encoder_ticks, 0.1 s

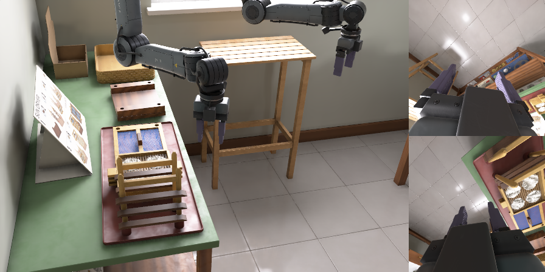R joints -1 4 4 102 20 -102 39, 422 -317 274, 1 0 -100, -88 -48 -1, 50. L joints 21 4 9 80 2 -102 -12, 545 338 309, 0 0 -100, 0 -100 0, 94. Torso joints 786. Base. Camera 1046 -1174 947, -51 67 -53, 79 61 2
2040,2091,2092,3209,2272,889,2487,50,2289,2093,2150,2960,2075,891,1911,94,786,0,0,2048

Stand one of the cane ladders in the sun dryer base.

2031,2104,2112,3207,2307,889,2534,50,2289,2093,2149,2960,2075,891,1911,94,786,0,0,2048
